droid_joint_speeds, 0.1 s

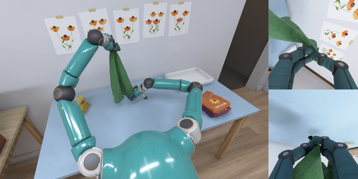R joints 110 71 -64 113 79 -57 -62, 591 -74 118, 46 46 -76, -71 71 0, 0, tips 0 -3 140, 12 6 144, -12 7 144. L joints 152 49 -56 70 -100 79 46, 619 -8 543, 76 -45 -46, 52 -1 86, 0, tips 0 6 143, 12 -6 144, -12 -6 145. Torso joints 325. Base. Camera -246 116 843, 77 -20 -60, -30 -95 -6

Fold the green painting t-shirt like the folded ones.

[0.00, 0.00, 0.00, 0.00, 0.00, 0.00, 0.00, 1.00, 0.000, 0.000, 0.000, 0.000, 0.000, 0.000, 0.000, 0.000, 0.000, 0.00, 0.00, 0.00, 0.00, 0.00, 0.00, 0.00, 1.00, 0.000, 0.000, 0.000, 0.000, 0.000, 0.000, 0.000, 0.000, 0.000, 0.000, 0.000, 0.000, 0.00]
